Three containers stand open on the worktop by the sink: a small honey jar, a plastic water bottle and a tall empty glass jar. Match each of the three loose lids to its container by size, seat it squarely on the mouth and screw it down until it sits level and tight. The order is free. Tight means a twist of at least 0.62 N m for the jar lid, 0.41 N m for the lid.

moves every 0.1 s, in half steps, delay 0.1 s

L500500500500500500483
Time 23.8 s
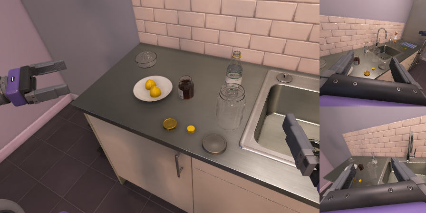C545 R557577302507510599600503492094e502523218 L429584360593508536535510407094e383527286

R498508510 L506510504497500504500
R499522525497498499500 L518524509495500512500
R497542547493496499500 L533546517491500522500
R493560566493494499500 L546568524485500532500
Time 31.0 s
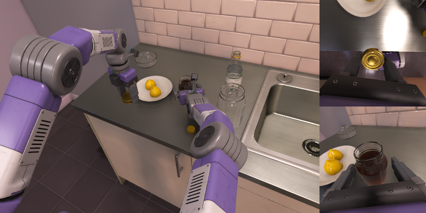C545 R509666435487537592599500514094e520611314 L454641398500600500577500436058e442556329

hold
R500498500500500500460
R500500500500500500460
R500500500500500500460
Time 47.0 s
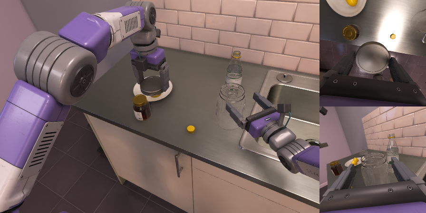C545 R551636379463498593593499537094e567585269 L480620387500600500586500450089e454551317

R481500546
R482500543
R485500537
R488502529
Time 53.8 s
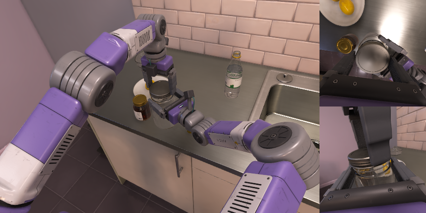C545 R484641398439498579579500561092e547597299 L486632396500600500586500450089e456567327

L500508500
hold
R500500500
L500500500
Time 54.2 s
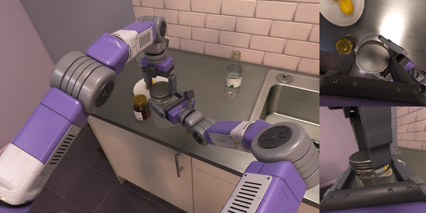C545 R484641398439498579579500561092e547597299 L486634396500600500586500450089e456567327

L500502500
L500508500
L500516500500504500500
L500512500500522500500
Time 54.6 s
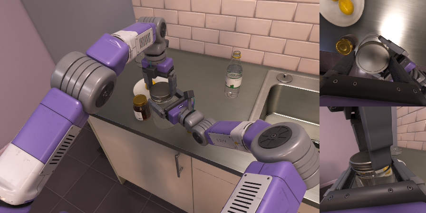C545 R484641398439498579579500561092e547597299 L486635396500600500586500449089e456567327

L500510500500546500500
L500510500500574500500
L500510500500596500500
L500510500500604500500
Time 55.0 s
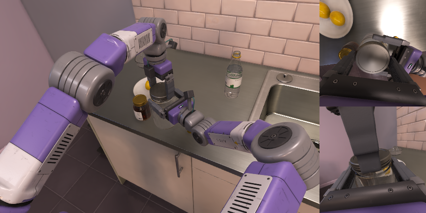C545 R484641398439498579579500561092e547597299 L486635396500600500549500413089e455567328

L500510500500606500500
L500508500500608500500
L498508501500608500500
L499508503500606500500
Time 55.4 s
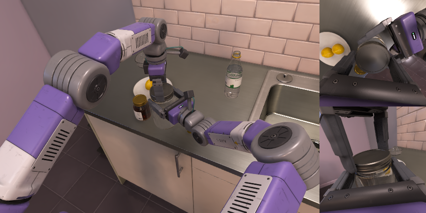C545 R484641398439498579579500561092e547597299 L486635396500600500481500402089e453566329

L499508503500606500500
L499508503500608500500
L499506503500608500500
L499506503500606500500
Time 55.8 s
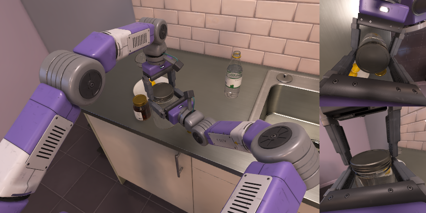C545 R484641398439498579579500561092e547597299 L486635396500600500416500446089e450566331

L499506503500606500500
L501506502500608500500
L501506502500608500500
L501506502500608500500
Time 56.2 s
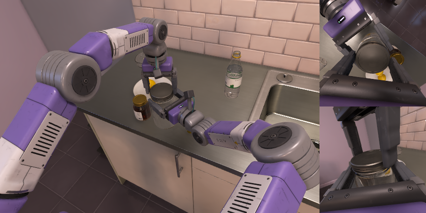C545 R484641398439498579579500561092e547597299 L486635396500600500403500523089e447566332

L501504502500608500500
L501504502500606500500
L501504502500606500500
L501504502500608500500
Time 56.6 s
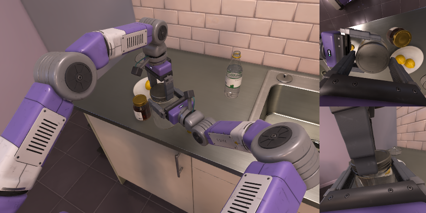C545 R484641398439498579579500561092e547597299 L485636396500600500449500586089e445566334

L500504500500608500500
L500502500500608500500
L502502499500608500500
R500502500 L503502501500606500500
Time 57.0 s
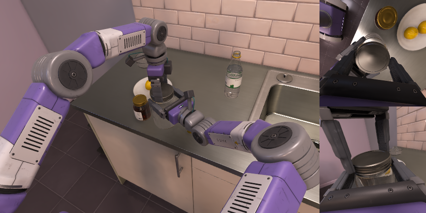C545 R484641398439498579579500561092e547597299 L485636396500600500528500596089e442567335

R500506500 L502502499500606500500
R498508501 L502502499500606500500
R498512501 L500502500500606500500
R498514501 L500500500498606501500
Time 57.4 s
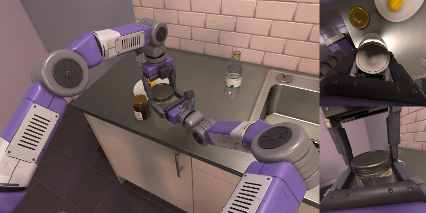C545 R484641398439498579579500561092e547597299 L485636396500600501593500537089e439568337

R500518500 L502500499498604501500
R501520502 L502500499500590500500
R501524502 L502500499500574500500
L502504499500556500500
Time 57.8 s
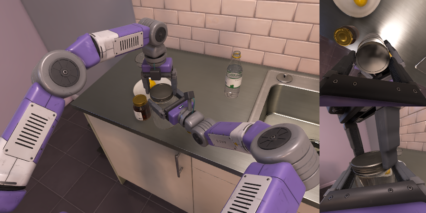C545 R484641398439496579579500561092e547598299 L485636396500600500597500476089e438569338

L502506499500542500500
L502508499500532500500
L502508499500524500500
L502508499500518500500
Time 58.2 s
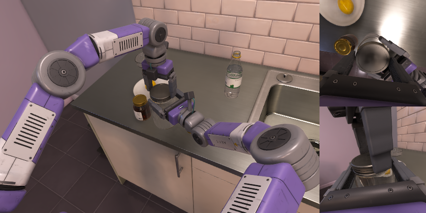C545 R484641398439496579579500561092e547598299 L485636396500600500586500449089e437570339

L502508499498516501500
L500508500498514501500
hold
hold
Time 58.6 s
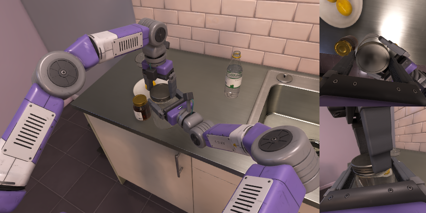C545 R484641398442496581581500558092e547599299 L485636396501600501584500446089e437570339

R500514500 L502504499498512501510
R500504500496492497510 L502502499
R500502500
R501500497 L501498497
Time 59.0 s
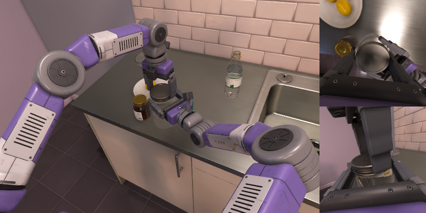C545 R484641399442497582582500558092e548598299 L486636396501600500584500446089e437570339

R503494492 L499480498
R509488487 L499460498500500500460
R518486477 L510450488500476500460
R526488467 L519450477500448500460
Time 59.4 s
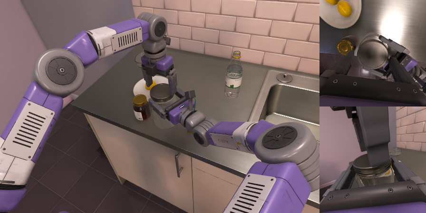C545 R485639396439498579580500561094e548596298 L486631395500600500584500446094e437569338

R535488458 L527464466500424500500
R544488455 L531480459500408500470
R553494464497506499500 L535486458500404500500e521468471
R564500476495512498500 L535488458500402500500e525468469
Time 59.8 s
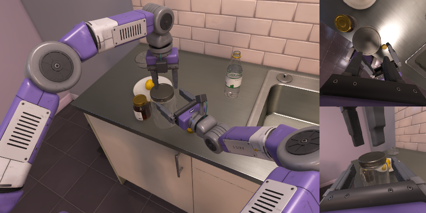C545 R494637387440498580580500560094e555590291 L492624388500600500600500502054e440562334

R575506493493516499500 L532494461498400501500e521478476
R582512507492520497500 L529500469498402501500
R586514515492522497500 L526510476500402500500
R586514515490522498500 L522520482500402500500
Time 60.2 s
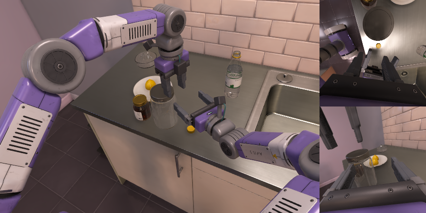C545 R510638386451504587587502549094e559587283 L499623380500600500572500570050e445557328

R587512512490524498500 L520526487500402500500
R587514512489524497500 L519536493500402500500
R587514512489522497500 L515544499500400500500
R585514513492522497500 L512552505500400500500
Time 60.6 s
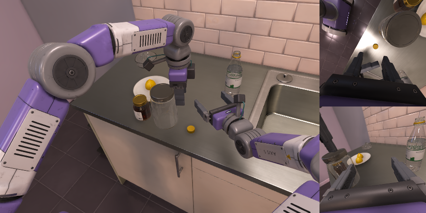C545 R530641388467512594594503533094e561585280 L503629377500600500505500600050e450557326

R583514518492524497500 L512554510500402500500
R578514525489526497500 L512556510500402500500
R567512535489526497500 L512556510502402499500
R556512543489526497500 L511556508502402499500
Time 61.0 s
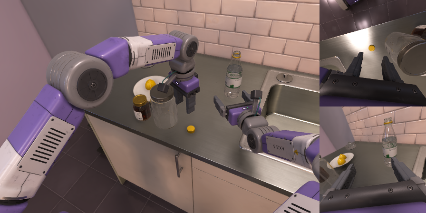C545 R548644393485519597599503515094e561584279 L506642379500600500435500576050e456563326

R542512555489526497500 L511556508499402498500
R530510563489526497500 L512556510499402498500
R515510569490524498500 L510556511500402500500
R505508567492522497500 L511552508500408500500
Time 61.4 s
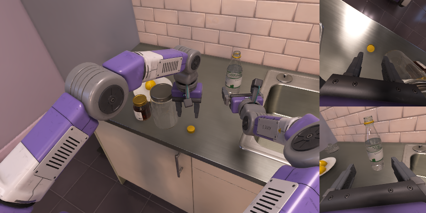C545 R557647407506527596600502494094e552584292 L508656381500600500400500503050e463574326

R500504552494518496500 L510540506500426500500
R498500535495512498500 L506528504502450499500
R497500517 L501514502502474499500
L502504499500492500500
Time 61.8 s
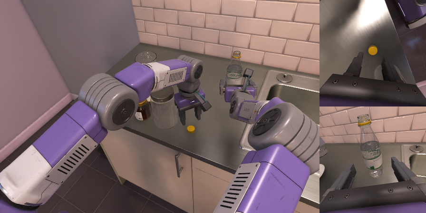C545 R557647415514531594599500485094e544585299 L510662382500600500407500464050e465580326

hold
hold
R503506519 L500516500
R506512538 L499532498
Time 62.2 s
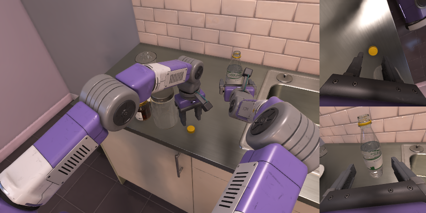C545 R557647416515531594599500484094e544585300 L510662382500600500407500462050e465580326

R505518549 L501544497
R507514553 L501548497
R505508549 L499542498
R505506540 L500532500
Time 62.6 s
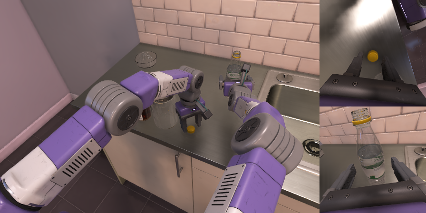C545 R559651426515531594599500485094e540596305 L510672381500600500407500463050e466585327

R505504522 L500518500
hold
hold
L502498499
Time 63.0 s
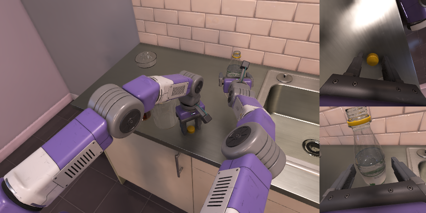C545 R559651430515531594599500485094e536605307 L510676381500600500407500463050e466588327

hold
R500502500500500500497 L500500500500500500497
L500500500
R500500500
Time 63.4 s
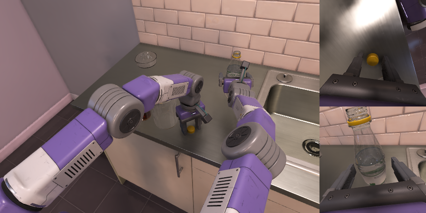C545 R559651430515531594599500485091e536605307 L510675381500600500407500463050e466588327

R500500500500500500497
L500500500500500500497
R500500500500500500497
L500500500500500500497
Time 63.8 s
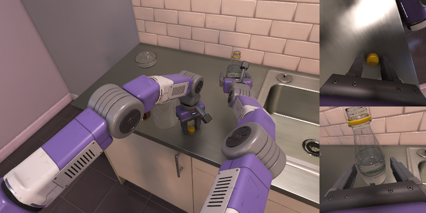C545 R559651430515531594599500485085e536605307 L510675381500600500407500463044e466588327

R500500500500500500497
L500500500500500500497
R500500500500500500497
L500500500500500500497
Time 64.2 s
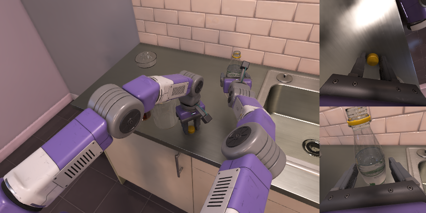C545 R559651430515531594599500485079e536605307 L510675381500600500407500463038e466588327

R500500500500500500497
L500500500500500500497
R500500500500500500497
L500500500500500500497
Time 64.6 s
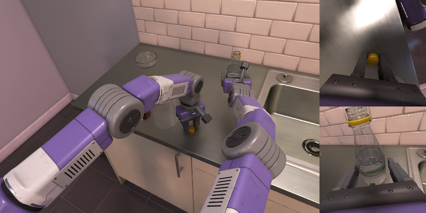C545 R559651430515531594599500485073e536605307 L510675381500600500407500463032e466588327

R500500500500500500497
L500500500500500500497
R500500500500500500497
hold
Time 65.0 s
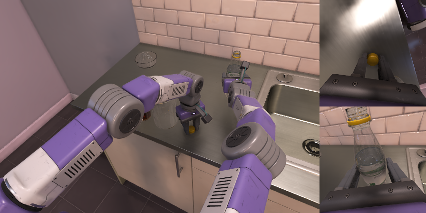C545 R559651430515531594599500485067e536605307 L510675381500600500407500463031e466588327

R500500500500500500497
hold
R500500500500500500497
hold
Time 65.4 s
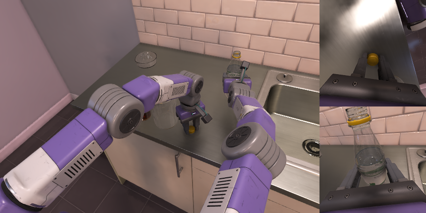C545 R559651430515531594599500485062e536605307 L510675381500600500407500463031e466588327

R500500500500500500497
hold
R500500500500500500497
hold
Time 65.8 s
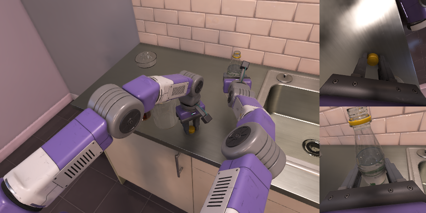C545 R559651430515531594599500485059e536605307 L510675381500600500407500463031e466588327

R500500500500500500497
hold
R500500500500500500497
R500498500 L500498500
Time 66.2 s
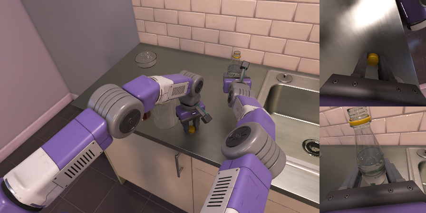C545 R559651430515531594599500485058e536605307 L510675381500600500407500463031e466588327

R495482496500498500497 L500482500
R489468488500496500500 L500462500500498500500
R470468464502488499497 L495438498500492500500
R446486438500478500500e560438454 L490420498500482500500
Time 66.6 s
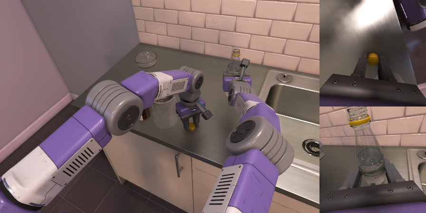C545 R556647427510531594599500489057e540596305 L510668381500600500408500460031e466582326

R433494422500474500500e567454446 L483408497500466500500
R427494418502470499500e558462446 L479404497500450500500
R423496416502468499500e551470445 L474404498500442500500
R423494416503470501500e546478445 L474402498500442500500
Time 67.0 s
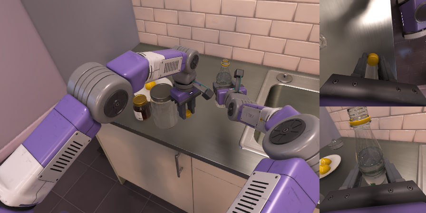C545 R543647412493531595600500507057e550588295 L506649381500600500423500436031e463571324

R423496416501470502500 L473402496498442501500
R423496416500468500500 L473402496498440501500
R425498415502468499500 L474404498500440500500
R425498415503470501500 L473406496500440500500
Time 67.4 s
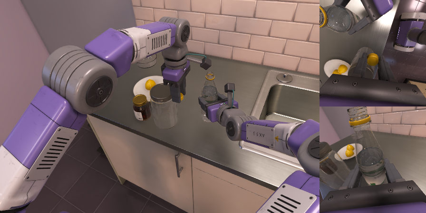C545 R524647391469532590595500532057e560583281 L499625381500600500464500407031e458557318

R430500419503472501500e528506459 L486420482500438500500
R437502429502474499500 L504440469500436500500
R458514452500482500500 L517468462501448502500e518482464
R480524479 L522492464498464501500e519490468
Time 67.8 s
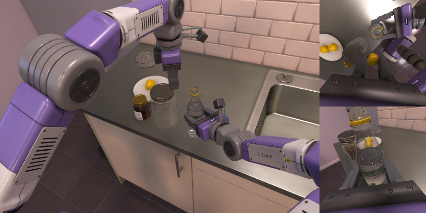C545 R512648377455531584588500547057e563583275 L499612376501600500505500400031e457551314

R493522495501496502500 L516504478498480501500e513496482
Le504500494
R500502500500500500500
L500500500
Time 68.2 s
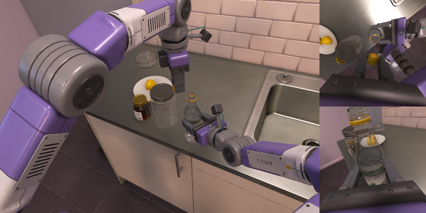C545 R510651375453531583587500549057e564586275 L501612372500600500517500402031e460550309

hold
hold
hold
R500502500500500500497 L513508503500500500497
